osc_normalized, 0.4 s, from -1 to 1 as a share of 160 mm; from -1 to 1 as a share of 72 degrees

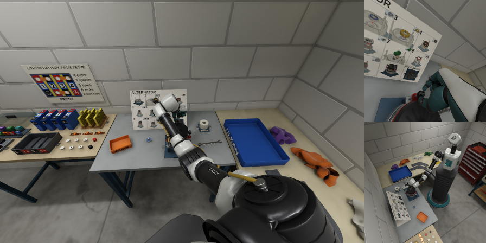R 591 -416 182, 0 1 -100, 48 -88 -1, 7, tips 15 31 124, 16 63 126, 7 43 68, -10 41 61, -21 40 56. Base. Head -37 41. Camera 60 -54 733, 60 -45 -66, -60 -80 0

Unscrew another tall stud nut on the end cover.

[-0.001, 0.000, 0.001, -0.003, -0.002, -0.159, 0.99, 0.001, 0.034, -0.010, 0.003, -0.041, -0.010, 0.000, 0.006, 0.016, 0.000, -0.003, 0.012, -0.002, -0.003, 0.009, 0.000, 0.000, 0.000, 0.000, 0.000]
